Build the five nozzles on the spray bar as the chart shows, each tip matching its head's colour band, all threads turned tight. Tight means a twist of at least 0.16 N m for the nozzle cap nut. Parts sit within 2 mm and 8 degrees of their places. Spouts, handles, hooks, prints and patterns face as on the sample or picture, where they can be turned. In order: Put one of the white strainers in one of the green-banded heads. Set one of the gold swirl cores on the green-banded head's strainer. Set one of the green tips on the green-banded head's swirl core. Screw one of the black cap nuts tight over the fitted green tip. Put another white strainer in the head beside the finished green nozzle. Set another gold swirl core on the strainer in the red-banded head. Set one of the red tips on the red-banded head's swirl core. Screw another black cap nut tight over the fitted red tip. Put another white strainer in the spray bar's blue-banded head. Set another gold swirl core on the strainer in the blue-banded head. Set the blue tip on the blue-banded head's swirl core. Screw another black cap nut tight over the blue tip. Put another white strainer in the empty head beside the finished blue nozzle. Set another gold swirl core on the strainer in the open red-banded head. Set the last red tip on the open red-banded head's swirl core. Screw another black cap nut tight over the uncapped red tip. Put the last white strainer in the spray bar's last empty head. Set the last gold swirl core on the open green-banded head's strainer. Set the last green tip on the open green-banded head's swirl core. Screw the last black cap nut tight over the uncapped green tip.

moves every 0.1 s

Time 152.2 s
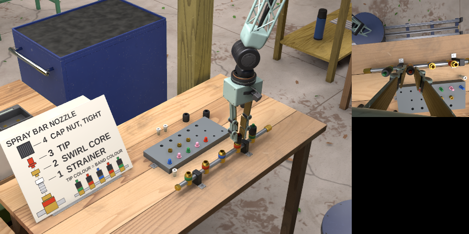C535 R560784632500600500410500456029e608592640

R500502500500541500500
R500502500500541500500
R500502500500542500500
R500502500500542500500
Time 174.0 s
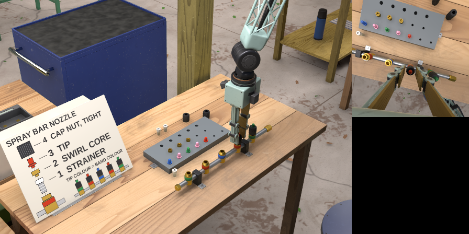C535 R560785632500600500556500583039e608593639

R500500500500460500500
R500500500500460500500
R500500500500460500500
R500500500500459500500
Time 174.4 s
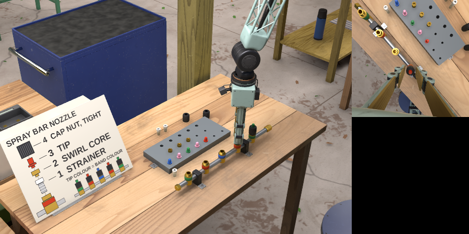C535 R560785632500600500499500600039e608593639

R500500500500459500500
R500500500500460500500
R500500500500460500500
R500500500500460500500
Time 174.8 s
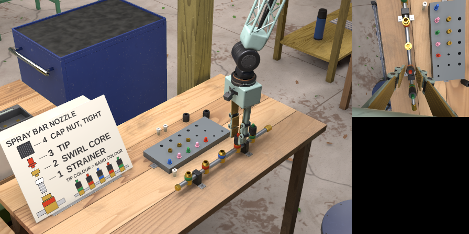C535 R560785632500600500442500581039e608593639

R500500500500459500500
R500500500500460500500
R500500500500462500500
R500500500500466500500
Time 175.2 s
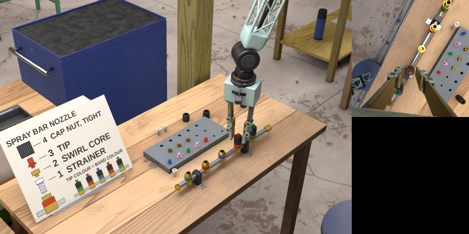C535 R560785632500600500407500536039e608593640

R500500500500475500500
R500500500500488500500
hold
hold
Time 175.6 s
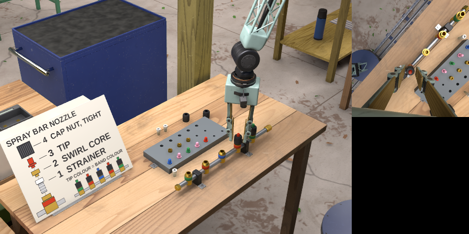C535 R560785632500600500402500520039e608593639

R500500500500501500481
hold
hold
hold
